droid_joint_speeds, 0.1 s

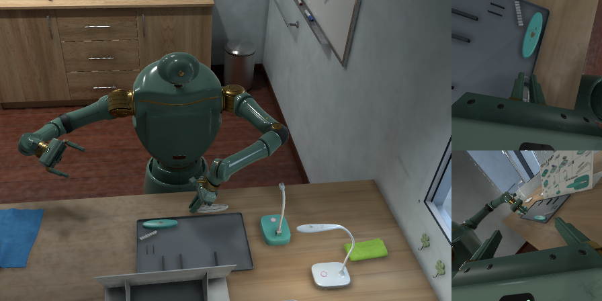R joints -17 50 57 108 -64 94 -72, 405 -424 193, 51 85 -7, 77 -50 -40, 110. L joints 112 30 -98 94 -93 65 -44, 584 20 75, 5 -51 -86, -100 -7 -2, 12. Torso joints 147. Base. Camera 1945 -119 1494, -76 14 -63, 15 99 5

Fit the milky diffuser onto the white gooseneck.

[0.00, 0.00, 0.00, -0.01, 0.00, 0.00, -0.01, 0.00, 0.36, 0.62, 0.03, 0.66, -0.26, 0.09, 0.89, 1.00, 0.000, 0.000, 0.000, 0.00]
